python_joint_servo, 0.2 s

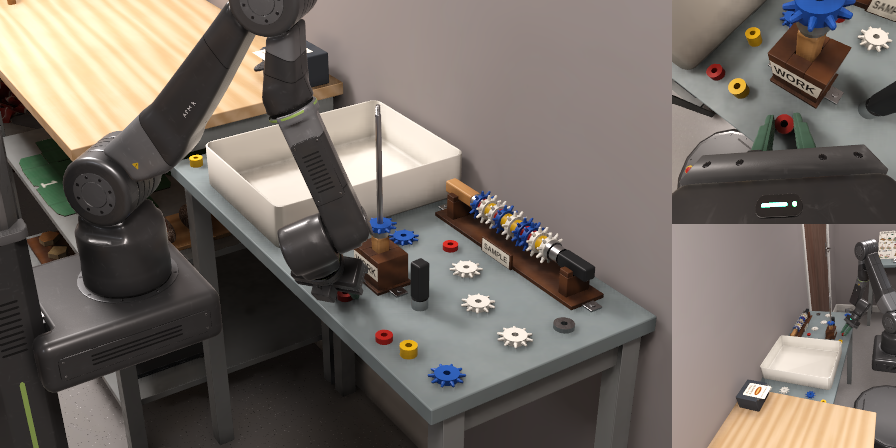R joints 49 49 108 68 45 32, 371 -176 17, 52 41 -75, 62 -78 0, 26. Torso joints 422. Base. Camera -380 -1478 979, 43 76 -49, 86 -51 -4
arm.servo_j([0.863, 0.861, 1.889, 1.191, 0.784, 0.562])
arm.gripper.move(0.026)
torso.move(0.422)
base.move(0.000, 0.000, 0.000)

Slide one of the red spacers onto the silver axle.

arm.servo_j([0.859, 0.823, 1.897, 1.166, 0.794, 0.604])
arm.gripper.move(0.016)
